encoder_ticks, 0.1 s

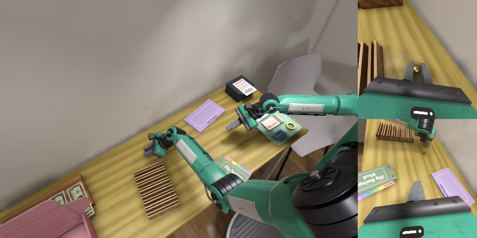R joints 15 27 -48 98 -129 41 -51, 512 -17 113, 33 70 -64, 94 -18 29, 0. L joints 25 0 -7 49 -49 -57 -97, 701 342 15, 44 62 -65, 82 -57 0, 19. Torso joints 845. Base. Camera 134 478 983, 52 -31 -80, -59 -81 -6
2220,2360,1497,3163,580,2511,1469,0,2334,2044,1974,2609,1486,1397,950,19,845,0,0,2048

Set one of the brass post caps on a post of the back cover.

2220,2360,1497,3164,580,2511,1469,0,2321,2041,1975,2642,1492,1382,932,0,845,0,0,2048
